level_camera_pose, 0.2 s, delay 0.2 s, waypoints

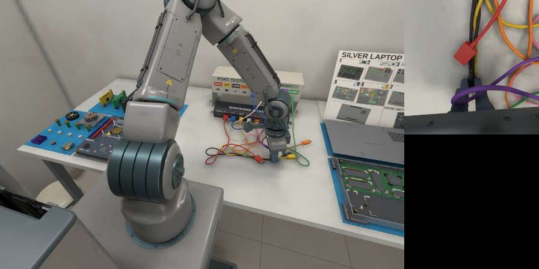R 241 533 496, 14 99 -1, 8 0 100, 9. Base. Camera 550, -2 64 77, 100 3 0
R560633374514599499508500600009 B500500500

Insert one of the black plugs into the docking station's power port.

R560632372514599499508500600000
